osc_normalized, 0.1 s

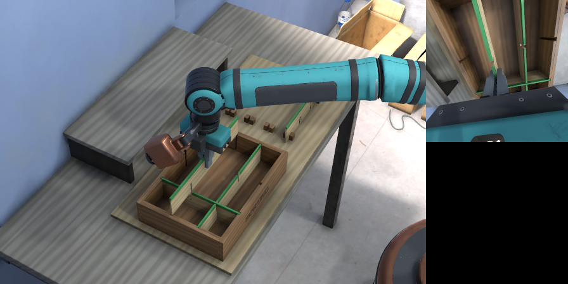R 792 101 123, 0 0 -100, -93 37 0, 3. Camera 590 1239 1374, 11 -69 -72, -99 -16 0

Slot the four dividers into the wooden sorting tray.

[0.000, 0.000, -0.006, 0.000, 0.000, 0.000, 0.99]
